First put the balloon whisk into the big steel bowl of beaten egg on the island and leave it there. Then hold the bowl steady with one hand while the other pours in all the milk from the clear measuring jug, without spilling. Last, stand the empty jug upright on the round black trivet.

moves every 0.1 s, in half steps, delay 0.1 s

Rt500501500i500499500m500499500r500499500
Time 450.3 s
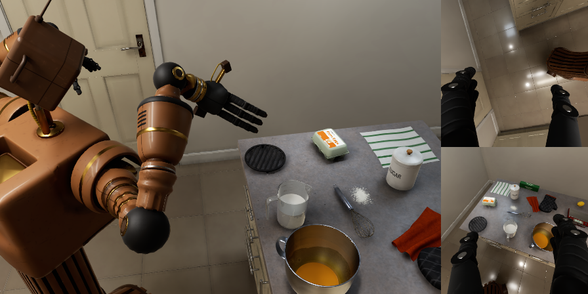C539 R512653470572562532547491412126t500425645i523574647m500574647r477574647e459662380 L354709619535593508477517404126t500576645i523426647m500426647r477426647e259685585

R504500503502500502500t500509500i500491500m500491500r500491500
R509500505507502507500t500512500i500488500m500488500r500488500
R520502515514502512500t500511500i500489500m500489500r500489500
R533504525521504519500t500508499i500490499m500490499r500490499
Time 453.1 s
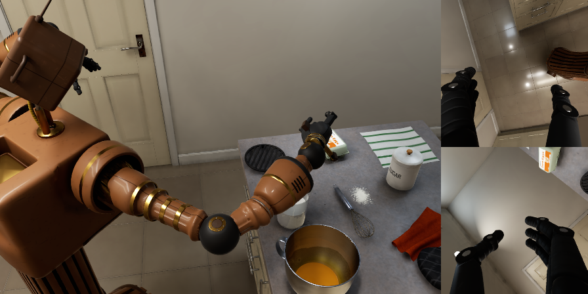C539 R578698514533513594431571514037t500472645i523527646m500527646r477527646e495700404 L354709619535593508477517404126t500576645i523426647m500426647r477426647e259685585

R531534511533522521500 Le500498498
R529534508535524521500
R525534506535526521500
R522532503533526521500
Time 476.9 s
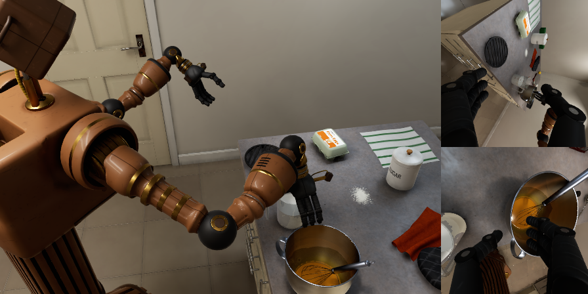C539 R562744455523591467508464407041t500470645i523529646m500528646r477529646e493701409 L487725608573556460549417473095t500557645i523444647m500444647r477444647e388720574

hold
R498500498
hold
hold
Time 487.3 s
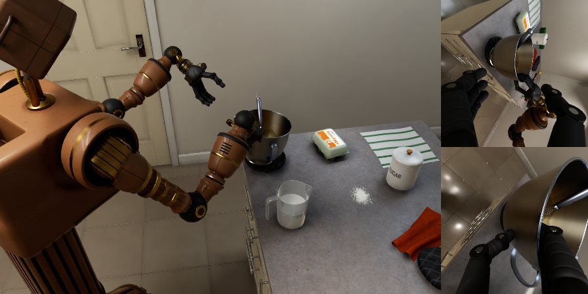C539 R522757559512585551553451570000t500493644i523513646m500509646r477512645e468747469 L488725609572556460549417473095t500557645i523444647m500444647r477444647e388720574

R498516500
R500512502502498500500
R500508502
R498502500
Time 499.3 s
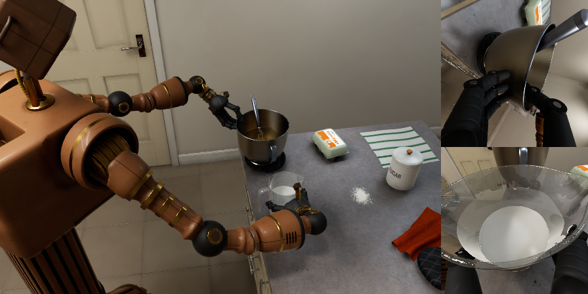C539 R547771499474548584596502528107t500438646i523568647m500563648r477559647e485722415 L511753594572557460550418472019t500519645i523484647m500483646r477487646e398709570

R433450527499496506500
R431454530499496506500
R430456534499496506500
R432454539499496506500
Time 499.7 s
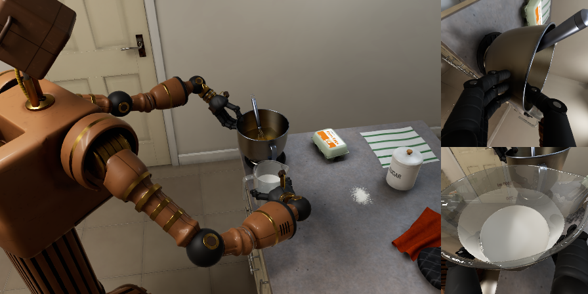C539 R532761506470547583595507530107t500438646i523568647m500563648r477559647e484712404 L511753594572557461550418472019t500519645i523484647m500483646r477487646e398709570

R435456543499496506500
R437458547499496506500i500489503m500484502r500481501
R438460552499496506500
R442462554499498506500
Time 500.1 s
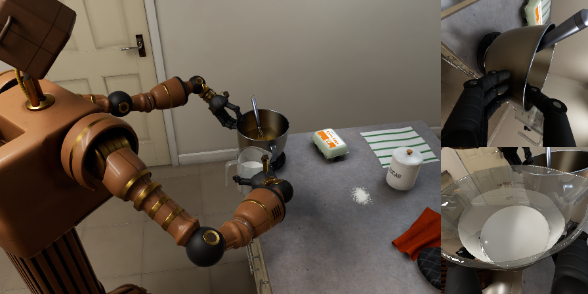C539 R518753516466547581594511533107t500438646i523569647m500563648r477559647e485709403 L511753594572557460550418472019t500519645i523484647m500483646r477488646e398709570

R447464559499498508500
R448468563499496508500 L501500496
R451470570499496506500 L500500498
R453472572499496506500
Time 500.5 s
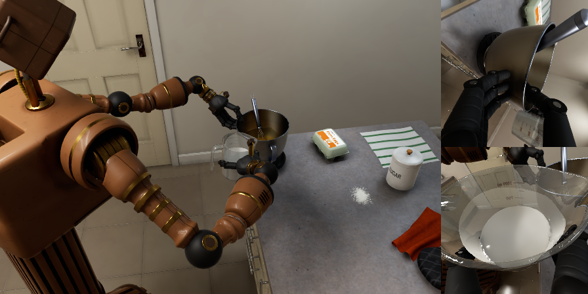C539 R505746529462546580592517535106t500438646i523569647m500563648r477559647e482724412 L511753594572557461550418472019t500519645i523484647m500483646r477488646e398709570

R459474573499496506500
R463476573499498506500
R467480572499498506500
R472482567499498506500
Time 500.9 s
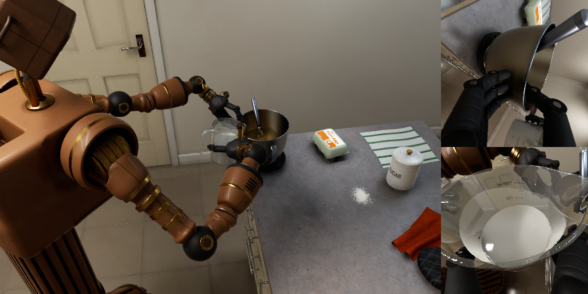C539 R496741546458545578591522537106t500438646i523569647m500563648r477559647e476740434 L511753594572557461550418473019t500519645i523484647m500483646r477488646e398709570

R478486557499498504500
R483488548500498502500
R488490539500498502500
R492492529500500502500
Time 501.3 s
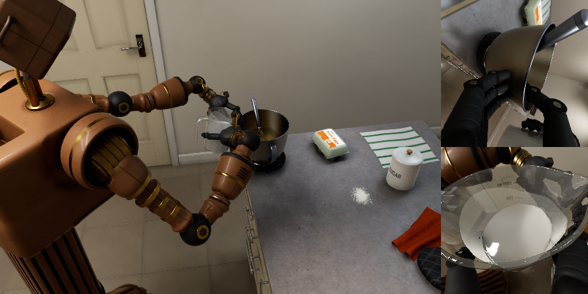C539 R492739559455545577589525538106t500438646i523569647m500563648r477559647e472746451 L511753594572557461550418473019t500519645i523484647m500483646r477488646e398709570

R495494520500500502500
R498494512
hold
Ri500490503r500480501
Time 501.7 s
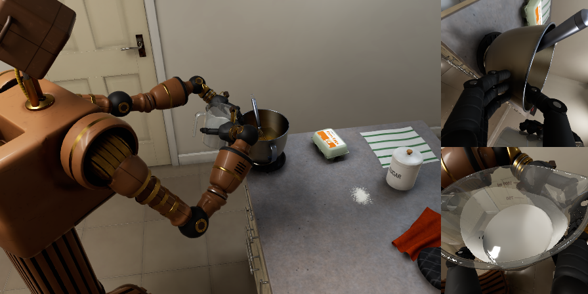C539 R491739563454545577589526538106t500438646i523569647m500563648r477559647e471747455 L511753594572557461550418473019t500519645i523484647m500483646r477488646e398709570

hold
hold
R500494498499500504500
R504490501497500506500
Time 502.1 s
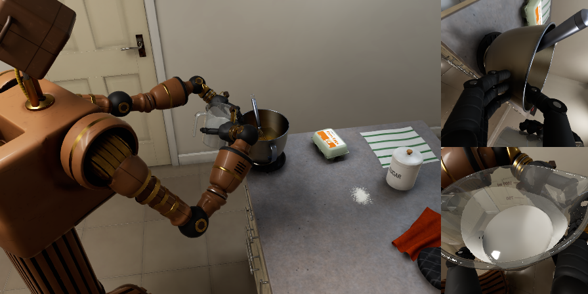C539 R491739563454544577589526538106t500438646i523569647m500563648r477559647e471747455 L511753594572557461550418473019t500519645i523484647m500483646r477488646e398709570

R508484501497500510500
R510480501494500515500
R514476504491500521500
R515472506493500523500
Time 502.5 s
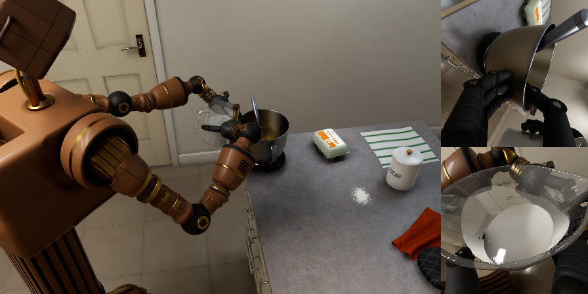C539 R492736564450543575586536537106t500438646i523569647m500563648r477559647e474745459 L511753594572557461550418473019t500519645i523484647m500483646r477488646e398709570

R514476504493500523500
R512480502490500525500
R508484501491500523500
R506490501493500521500
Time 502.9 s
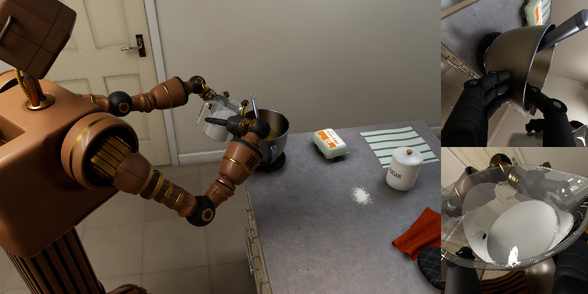C539 R495732565442538572577554534106t500439646i523569647m500563647r477559647e477742463 L511754594572557461550418473019t500519645i523484647m500483646r477488646e398709569

R504494501493500519500 L496500499
R504494501493500519500 L498500500
R504494501493502517500 L500500498
R502496500494500515500
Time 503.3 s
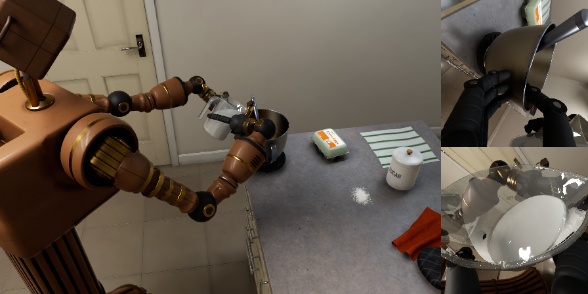C539 R496731566436533570568567530107t500439646i523569647m500563647r477559647e478741466 L511754594572557460550418473019t500519645i523484647m500483646r477488646e398708570

R502498498494500513500
R502498500496500512500 L498500500
R502496500496500512500
R502496500496500512500
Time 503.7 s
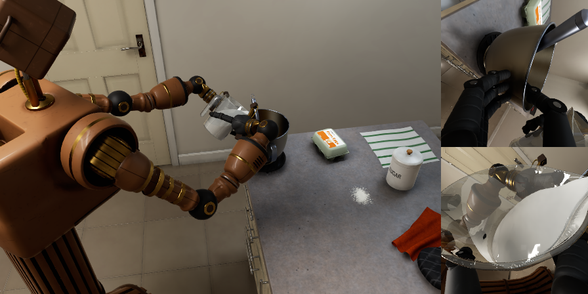C539 R497731566433529569560575527107t500439646i523570647m500563647r477559647e478740467 L511754594572557460550418473019t500519645i523484647m500483646r477488646e398709570

R502494500496500512500
R502494500494500511500t500530500i500490503m500482503r500478502
R502492500494500511500
R502492500496500512500
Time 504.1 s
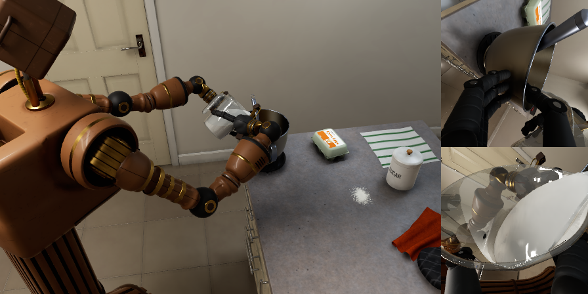C539 R498731566431525568553581524107t500439646i523570647m500564647r477559647e479739469 L511754594572557460550418473019t500519645i523484647m500483646r477488646e398709570

R502492500496500512500
R502490500496500514500
R502490500496500512500
R502492500494500511500
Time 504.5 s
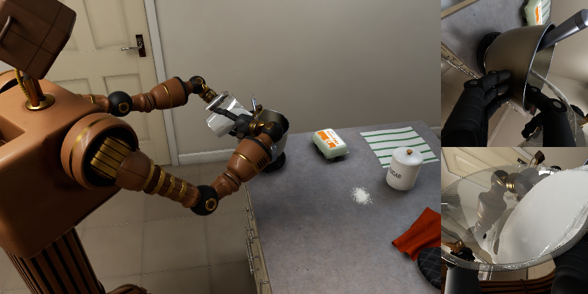C539 R498729566429520567545587521107t500439646i523570647m500564647r477559647e479738470 L511754594572557460550418473019t500519645i523484647m500483646r477488646e398709570

R504494501494500511500
R504496501496500512500
R504494501496500512500
R504494501496500514500
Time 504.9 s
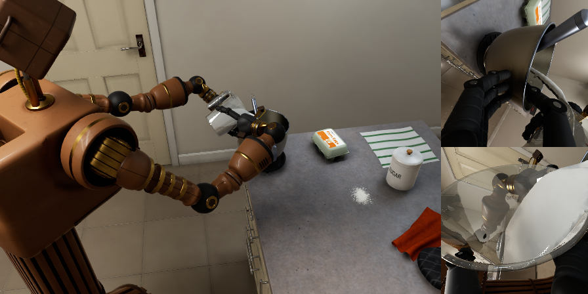C539 R499729567427516566537591518107t500439646i523570647m500564647r477559647e480737472 L511754594572557460550418473019t500519645i523484647m500483646r477488646e398709570

R504494501496500512500
R504496503494500511500
R504494503494500511500
R506494501496500512500
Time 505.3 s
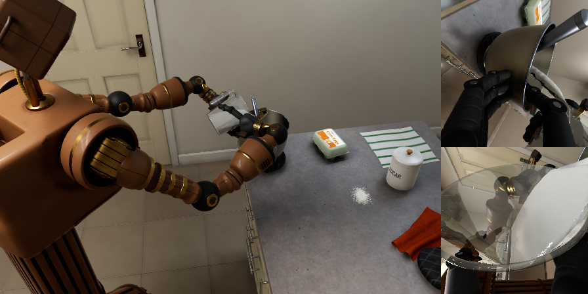C539 R500728567425512566528595514107t500439646i523570647m500564647r477559647e481736473 L511754594572557460550418473019t500519645i523484647m500483646r477488646e398709570

R506494501496500512500
R506494503496500512500
R506492503496500512500
R506492501494500513500
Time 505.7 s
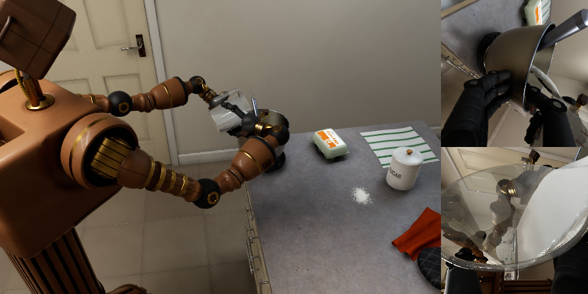C539 R502727568424507565519598511107t500439646i523570647m500564647r477559647e481735475 L511754594572557460550418473019t500519645i523484647m500483646r477488646e398709570

R506494501494500513500
R506494503496500512500
R506492503496500512500
R506492501494500511500
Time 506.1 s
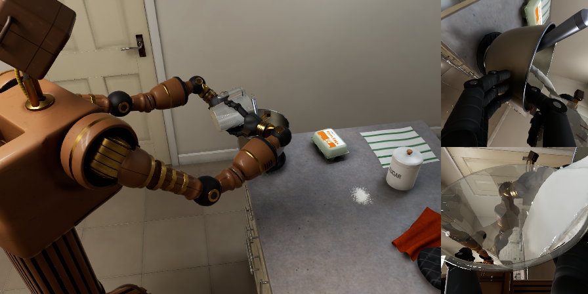C539 R504726568424502565509599508107t500439646i523570647m500563647r477559647e482734477 L511754594572557460550418473019t500519645i523484647m500483646r477488646e398709570

R506492501494500513500
R506490501496502514500
R508490503496502514500 L501500496
R507490505494500515500 L500500498
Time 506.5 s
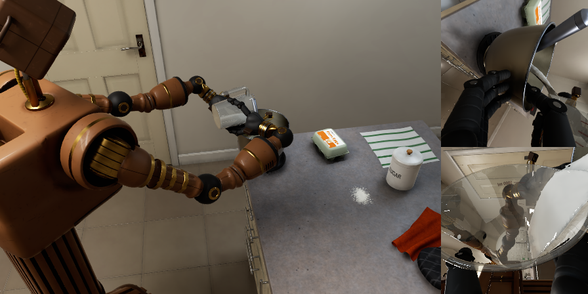C539 R505724569425497566498600503107t500439646i523570647m500563648r477559647e482733477 L511753594572557461550418473019t500519645i523484647m500483646r477488646e398709569

R509488505493498517500
R511488506493500517500
R514488504491500519500
R514486504493500519500
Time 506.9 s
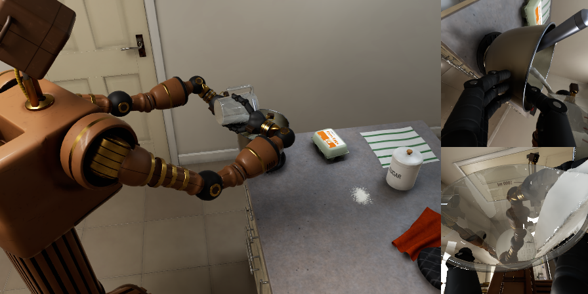C539 R508722570425490566485599498107t500439646i523570647m500563648r477559647e483731480 L511753594572557461550418473019t500519645i523484647m500483646r477488646e398709570

R513486506493500519500
R514488504491500519500
R514488504493500517500
R512492504496502514500
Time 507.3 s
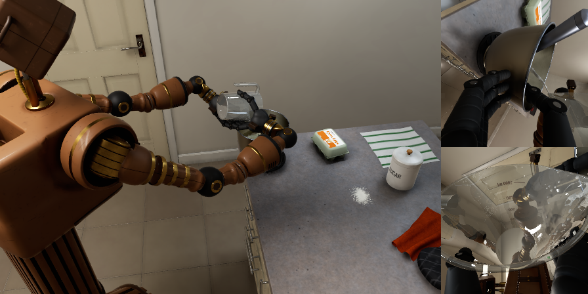C539 R511719571427483566470595492107t500439646i523570647m500563648r477559647e485729482 L511753594572557461550418473019t500519645i523484647m500483646r477488646e398709570

R506494503497500510500
R504496501497500506500
hold
hold
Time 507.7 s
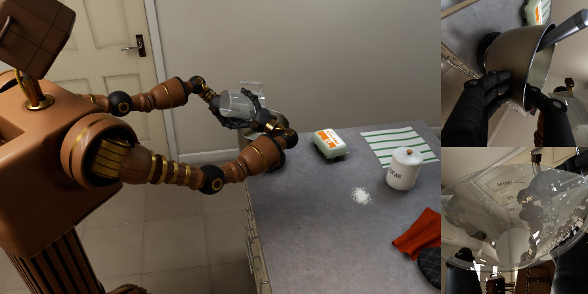C539 R513718572429480567464593490107t500439646i523570647m500563648r477559647e485728482 L511753594572557461550418473019t500519645i523484647m500483646r477488646e398709570

hold
hold
Ri500491503
hold
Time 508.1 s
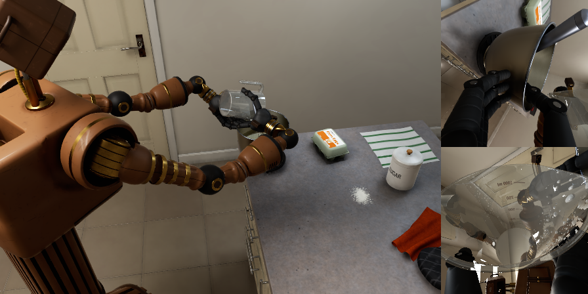C539 R513718572429480567464593490107t500439646i523570647m500563648r477559647e485728482 L511754594572557460550418473019t500519645i523484647m500483646r477488646e398709570

R498498498
L498500500
hold
hold
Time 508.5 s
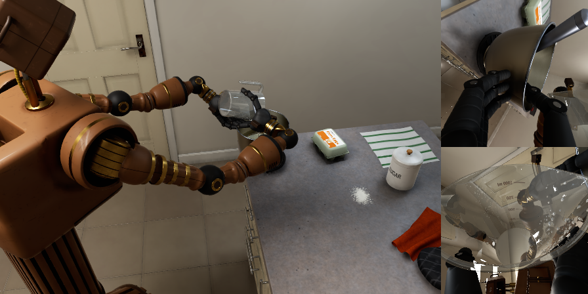C539 R512718572429480567464593490107t500439646i523570647m500563648r477559647e485728482 L511754594572557461550418473019t500519645i523484647m500483646r477488646e398708570

L500500498
hold
hold
L498500500
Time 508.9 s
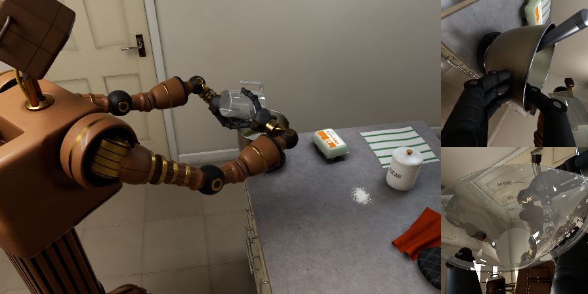C539 R512718572429480567464593490107t500439646i523570647m500563648r477559647e485728482 L511754594572557461550418473019t500519645i523484647m500483646r477488646e398708570

hold
hold
hold
L500500500
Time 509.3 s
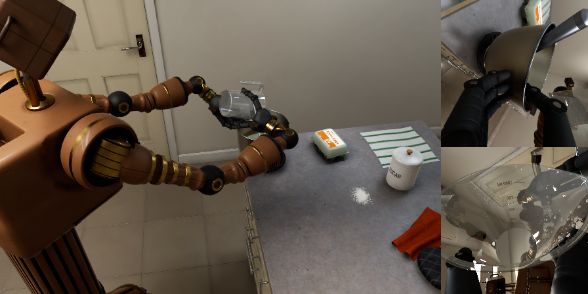C539 R513718572429480567464593490107t500439646i523570647m500563648r477559647e485728482 L511753594572557461550418473019t500519645i523484647m500483646r477488646e398709570

hold
hold
hold
hold
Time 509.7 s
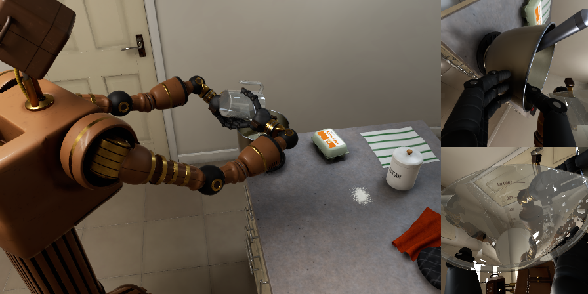C539 R512718572429480567464593490107t500439646i523570647m500563648r477559647e485728482 L511753594572557460550418473019t500519645i523484647m500483646r477488646e398709570

hold
hold
hold
hold
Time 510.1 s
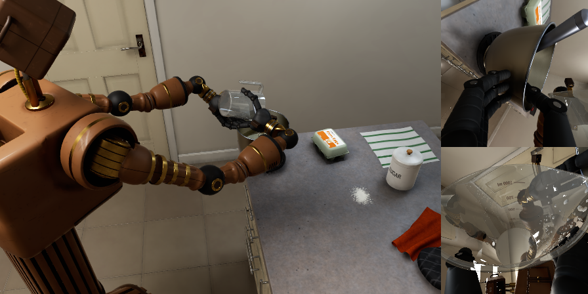C539 R512718572429480567464593490107t500439646i523570647m500563648r477559647e485728482 L511754594572557460550418473019t500519645i523484647m500483646r477488646e398709570

hold
hold
hold
hold
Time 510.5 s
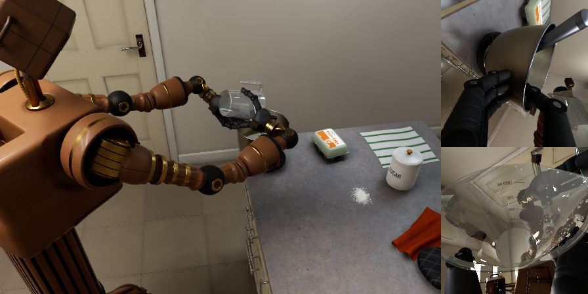C539 R512718572429480567464593490107t500439646i523570647m500563648r477559647e485728482 L511754594572557460550418473019t500519645i523484647m500483646r477488646e398709570

hold
R500500500 L501500496
R500500502 L500500498
hold
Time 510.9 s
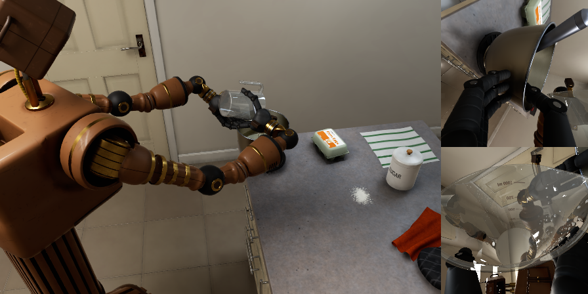C539 R512718572429480567464593490107t500439646i523570647m500563648r477559647e485728482 L511754594572557461550418473019t500519645i523484647m500483646r477488646e398709569

hold
hold
hold
R500498498
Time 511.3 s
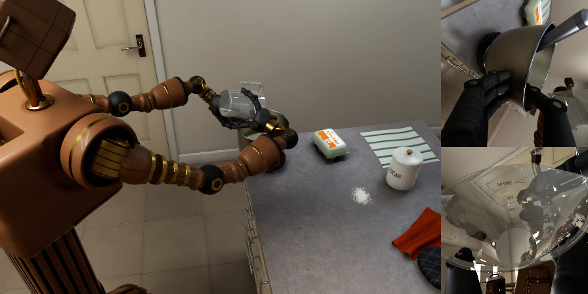C539 R512718572428480567464593490107t500439646i523570647m500563648r477559647e485728483 L511753594572557461550418473019t500519645i523484647m500483646r477488646e398709570

hold
hold
Rt500530500i500492502m500481502r500477501
hold
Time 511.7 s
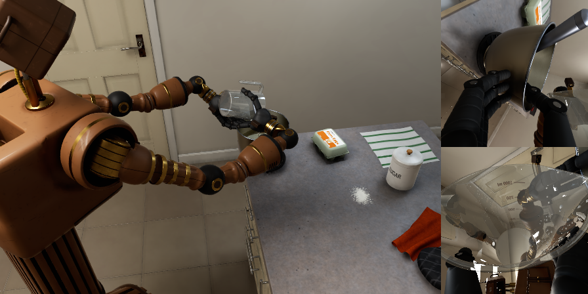C539 R512718572428480567464593490107t500439646i523570647m500563648r477559647e485728482 L511753594572557461550418473019t500519645i523484647m500483646r477488646e398709570

hold
R498500498500500498500 Lt500493497i500504498r500503499
R494502497503500494500 Lt500497499i500502499r500501500
R490504497506500489500 Lt500501500i500499500m500499500r500499500
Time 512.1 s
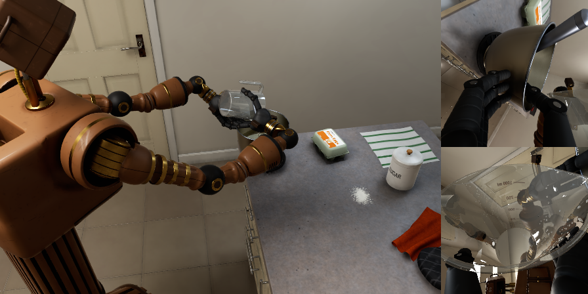C539 R512718572428481567465593490106t500439646i523569647m500563647r477559647e485729482 L511754594572557461550418473019t500519645i523484647m500483646r477488646e398709570

R487508494506500485500 Lt500502500i500498500m500498500r500498500
R485512492507500479500 Lt500503500i500496500m500496500r500496500
R481514491510500473500 Lt500504500i500495500m500495500r500495500
R477516491513500469500 Lt500510500i500488500m500489501r500485501
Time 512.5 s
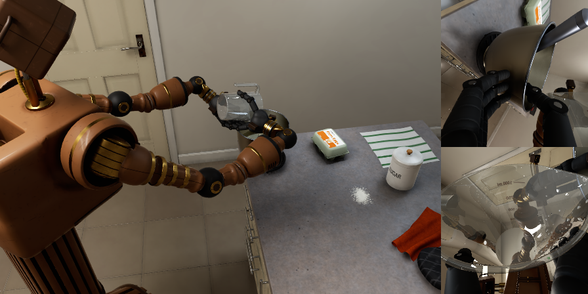C539 R509721570426487566479598495106t500438646i523569647m500563647r477559647e483731480 L511754594572556460549417473024t500522645i523482646m500480646r477486646e398709570

R477518491513500468500 Lt500518500i500481500m500481501r500479501
R479516491513500466500 L498498502t500517500i500481500m500482501r500478501
R479516491513498466500 Lt500513500m500488500
R481512491513498468500
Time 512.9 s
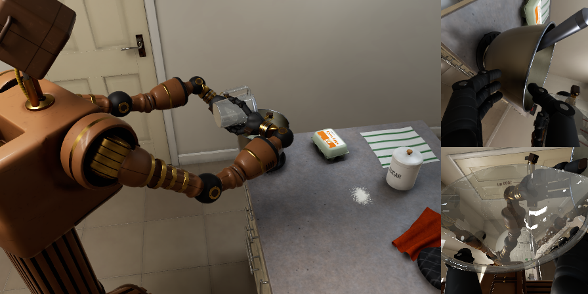C539 R505725569424500565505600505106t500438646i523569647m500563647r477559647e482734477 L511754594572556460549417473057t500537645i523464647m500463647r477465647e398709570

R481510491513500468500 L498496498r500496500
R483502489513502468500 L496492497
R492498489511502467500 L498490500
R508488489507506469500 L498486502
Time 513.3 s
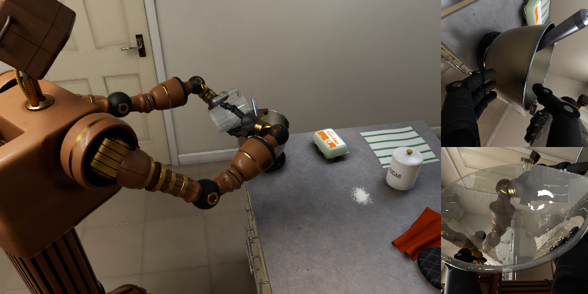C539 R501727567426513566530594515106t500438646i523569647m500563647r477559647e481737472 L510753594573556460549417473064t500542645i523460647m500460646r477460647e398710569

R522478485504510470500 L495478503
R537470481502514472500 L491468505
R550464477498518473500 L485458506
R560460474496520475500 L479454507
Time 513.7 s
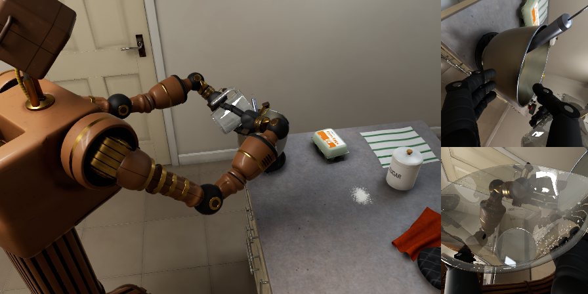C539 R508723564437527573552585513106t500438646i523569647m500563647r477559647e486734465 L509747595573556460549417473064t500542645i523460647m500460646r477460647e397713568

R567462473496522475500 L474448510
R570472474494524475500 L471444516
R575480472494526475500 L469442518
R575488472496526475500 L465440517
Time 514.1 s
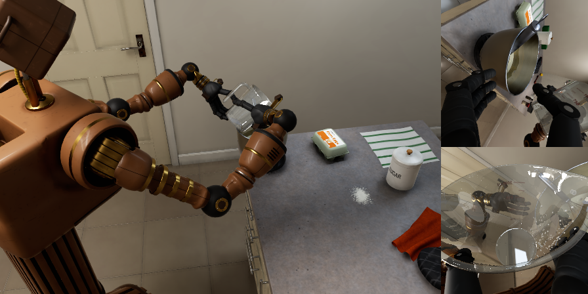C539 R524716558457541580568573499106t500438646i523569647m500563647r477559647e492727457 L503736598573556461549417473064t500542645i523460646m500460646r477460647e395716568

R573498472496524475500 L463440519
R570506474494524475500 L461440521
R572514474494526475500 L459442520
R572524474494526475500 L463452519
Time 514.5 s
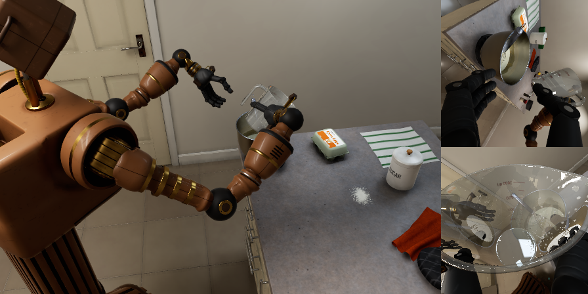C539 R541717552482551584579558482106t500438646i523569647m500563647r477559647e494724450 L495722603573556461549417473064t500542645i523460646m500460646r477460647e392717572

R572534474494526475500i500495502 L471462516
R572544474494526475500 L482472510
R573552472494526475500 L489482506
R570558474496524475500 L493490503
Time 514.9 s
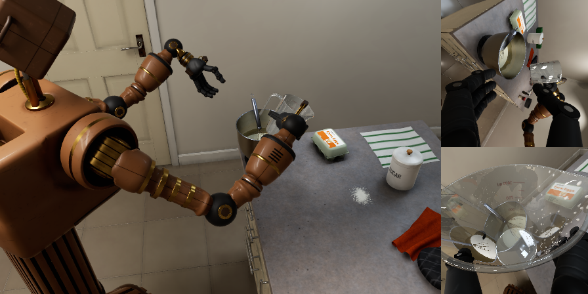C539 R558726546509556582584541463106t500438646i523570647m500563647r477559647e493725444 L489715606573556460549417473064t500542645i523460646m500460646r477460647e391716574

R568564476495524477500
R566570477493524477500
R564574479493522477500
R560578478495522477500
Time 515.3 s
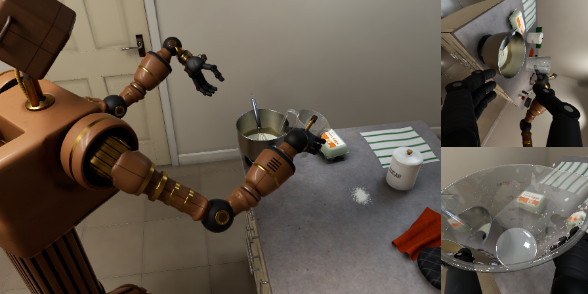C539 R574740541533556576582523447106t500438646i523570647m500563647r477559647e490729444 L489714606573556460549417473064t500542645i523460646m500460646r477460647e390716575

R557582480495522479500
R555584482495520481500
R551584483496518483500
R543582484496516483500
